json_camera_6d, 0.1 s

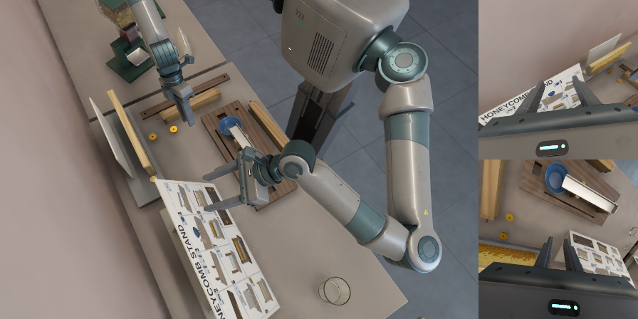R -182 -141 1074, 15 65 75, 67 49 -56, 27. L -77 86 776, -77 32 55, -8 -90 42, 73. Base. Camera 1178, 1 -42 -91
{"right": {"position": [-0.182, -0.141, 1.074], "rotation": [0.723, -0.587, 0.364, 0.674, 0.487, -0.555], "gripper": 0.027}, "left": {"position": [-0.077, 0.086, 0.776], "rotation": [-0.634, -0.280, -0.721, -0.080, -0.903, 0.421], "gripper": 0.073}, "base": [0.000, 0.000, 0.000]}

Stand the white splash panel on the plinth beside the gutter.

{"right": {"position": [-0.222, -0.144, 1.075], "rotation": [0.850, -0.470, 0.239, 0.497, 0.563, -0.660], "gripper": 0.027}, "left": {"position": [-0.078, 0.086, 0.775], "rotation": [-0.633, -0.275, -0.724, -0.094, -0.901, 0.424], "gripper": 0.073}, "base": [0.000, 0.000, 0.000]}
